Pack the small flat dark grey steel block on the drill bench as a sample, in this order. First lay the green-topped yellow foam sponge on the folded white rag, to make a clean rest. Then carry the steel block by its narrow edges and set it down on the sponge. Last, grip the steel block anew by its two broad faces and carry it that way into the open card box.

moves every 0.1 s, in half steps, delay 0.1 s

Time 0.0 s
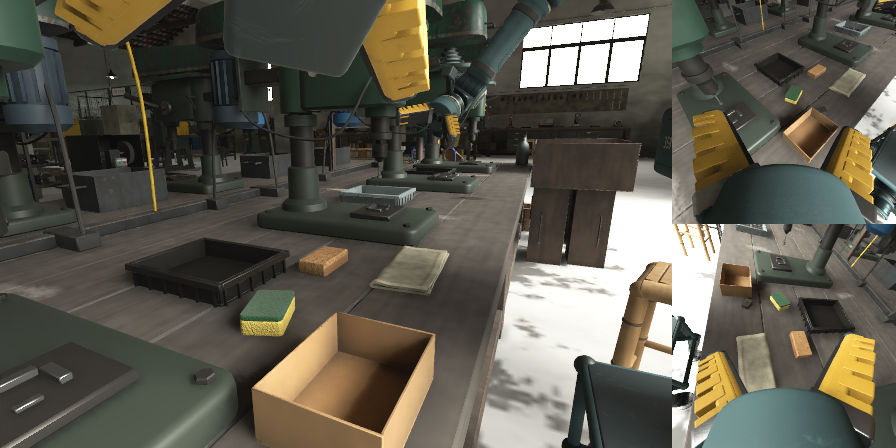C514 R545496456434545439425462554087e628410464 L490485298470541586595516525087e546391263

hold
R493506490
R479516476
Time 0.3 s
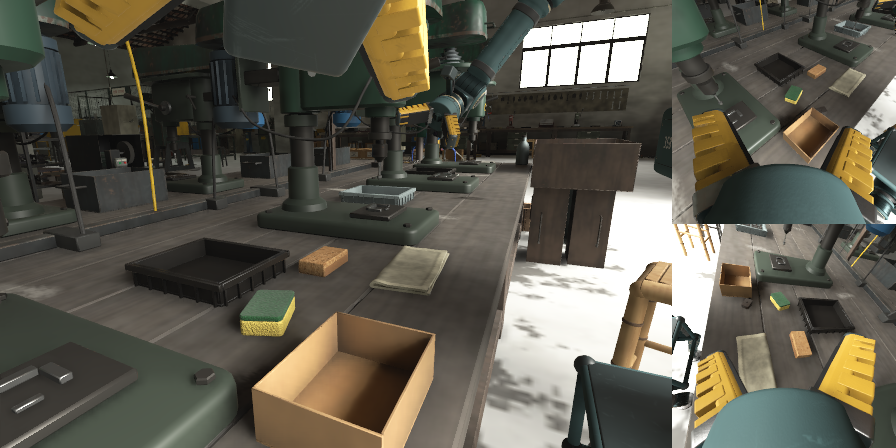C514 R545496456434545439425462554087e628410464 L490485298470541586595516525087e546391263

R461528455500500497500
R447540437501502493500
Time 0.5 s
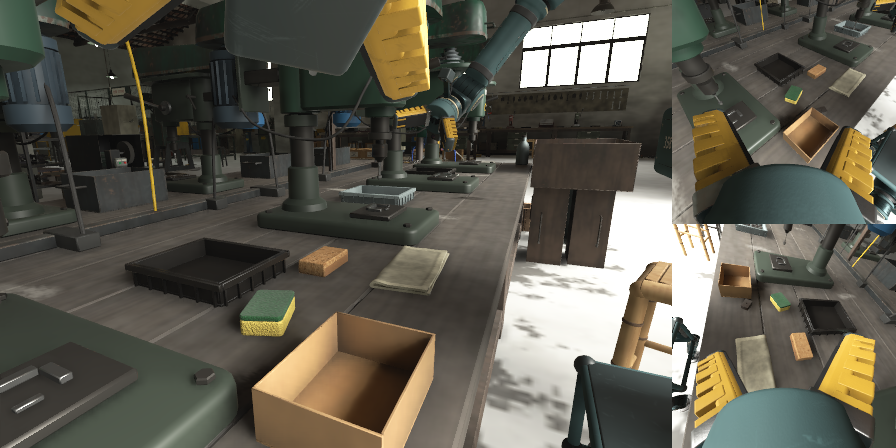C514 R541499452435545439424463554087e625412464 L490485298470541586595516525087e546391263

R437546422501504487500
R431550413501504484500
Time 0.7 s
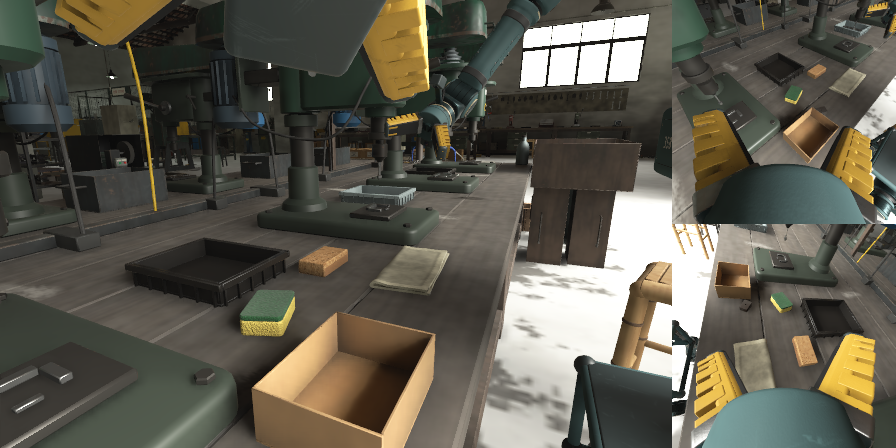C514 R536503446435547440424465554087e622414464 L490485298470541586595516525087e546391263

R428548411503504483500
R430548409503506483500
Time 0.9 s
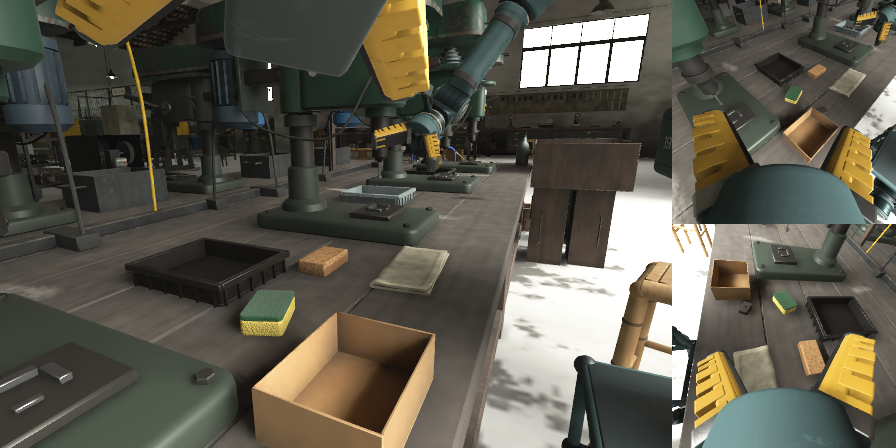C514 R529508437438551441422469555087e615417463 L490485298470541586595516525087e546391263

R431548411502512482500
R431548413502522482500
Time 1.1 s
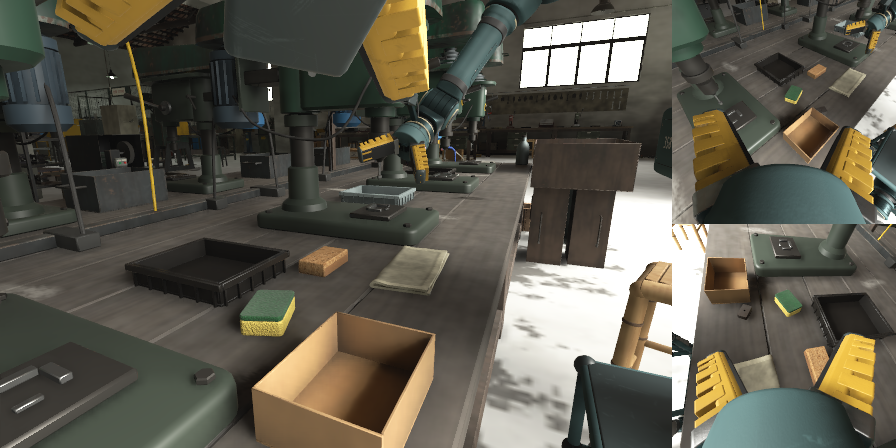C514 R521513427440556443422474557087e607420460 L490485298470541586595516525087e546391263

R440542425501528484500
R454534439501530487500
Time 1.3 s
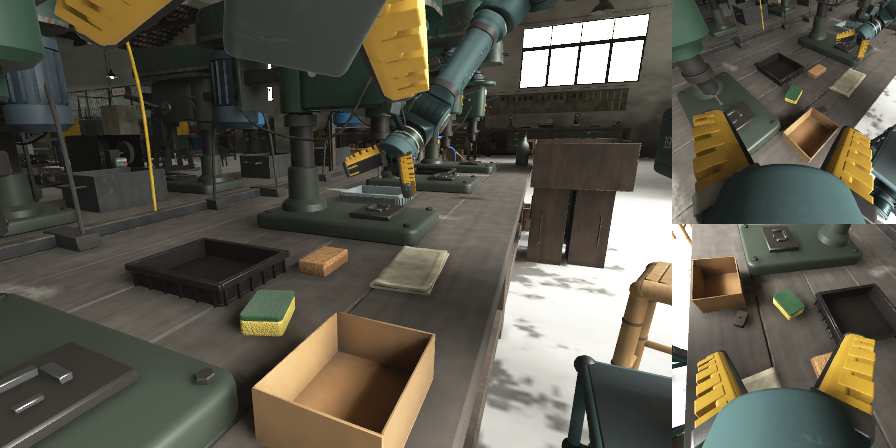C514 R514518417439560448426479563087e600425457 L490485298470541586595516525087e546391263

R463528452500532489500
R465526456499532490500e537654534 Le500500500
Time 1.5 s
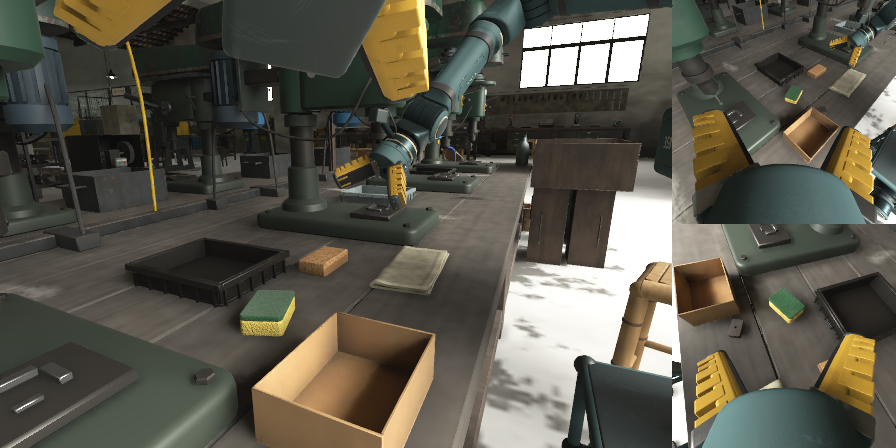C514 R508523409436564457434483573087e600440460 L490485298470541586595516525087e546391263

R458528455497540491500e520660506
R447534446494552491500e494664472
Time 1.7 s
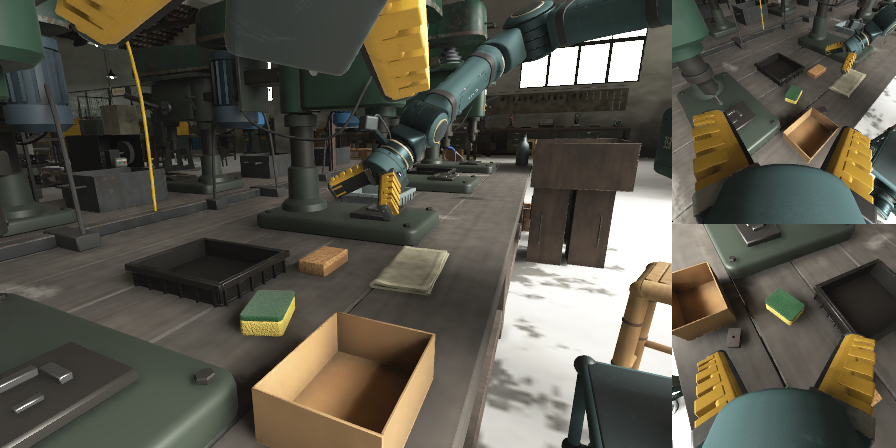C514 R504526404433566465444486581087e601456461 L490485298470541586595516525087e546391262

R442538442492560494500e479660445
R444544440489566494500e466648421 L500500500
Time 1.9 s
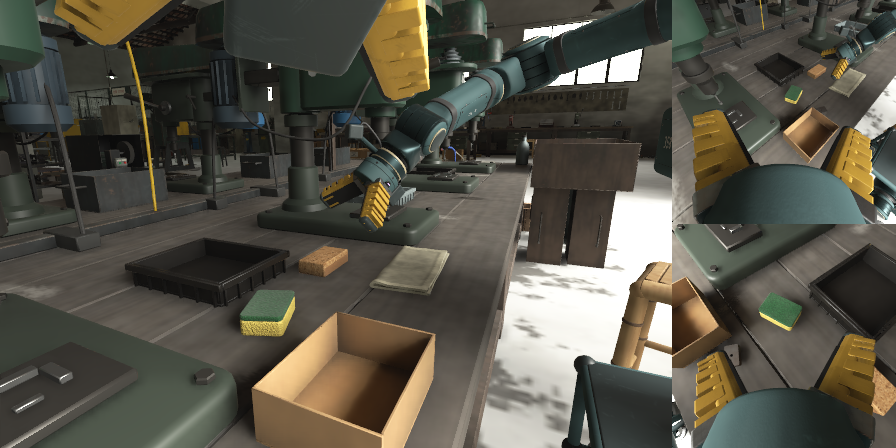C514 R500529400430567474457489589087e601465459 L490485298470541586595516525087e546391263

R444548443489566497500e451608408
R444554446487564499500e434560405
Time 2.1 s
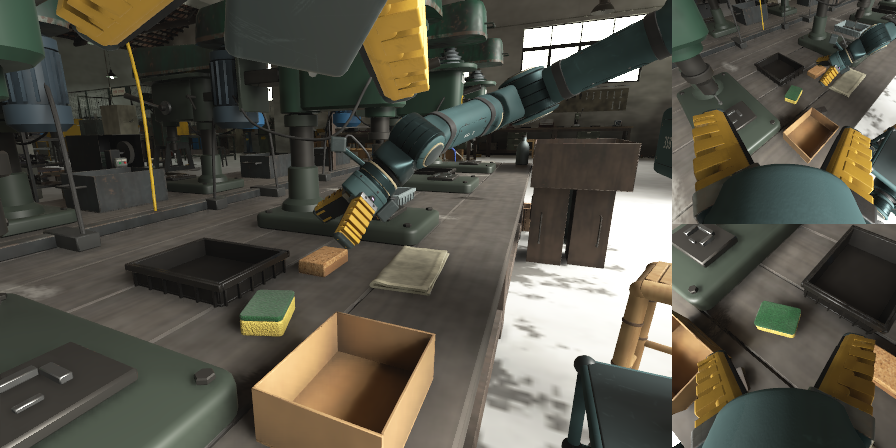C514 R492535392427568492485495599087e594485446 L490485298470541586595516525087e546391263

R451554456490550501500e434520419
R459554470496530501500e442496436
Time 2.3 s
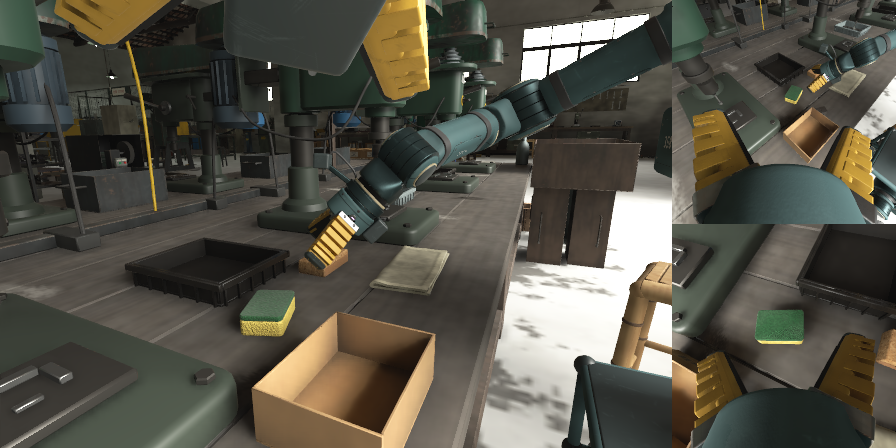C514 R487541387427568504504499600087e587488437 L490485298470541586595516525087e546391263

R473540484499514501500e458488457
R486520494e476484481
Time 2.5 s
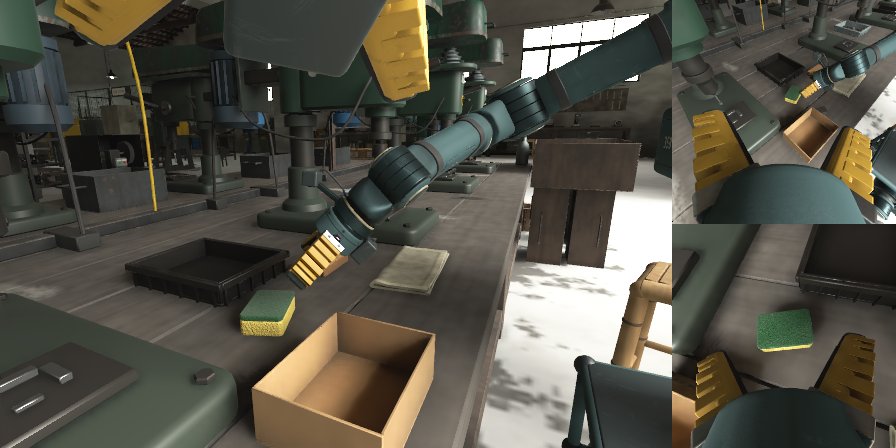C514 R484545385427568507510500600087e584487434 L490485298470541586595516525087e546391263

R494508500500502500500e489488494
hold
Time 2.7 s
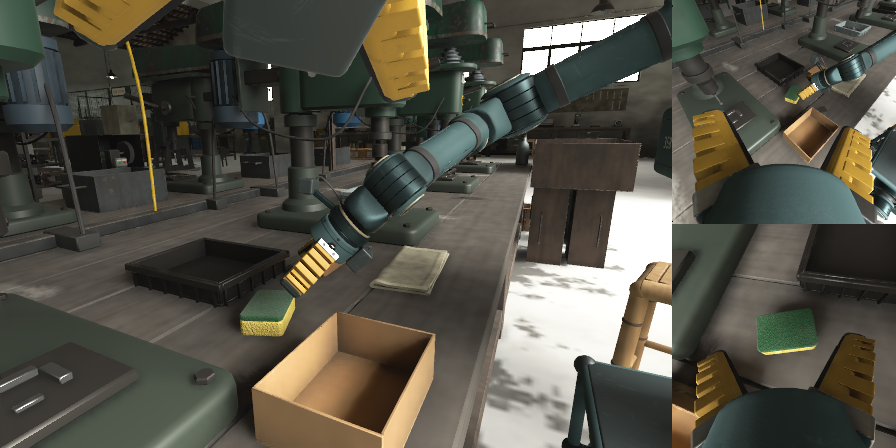C514 R483547385427567508511500599087e580485431 L490485298470541586595516525087e546391263

hold
R500502500
R493514501e492494491
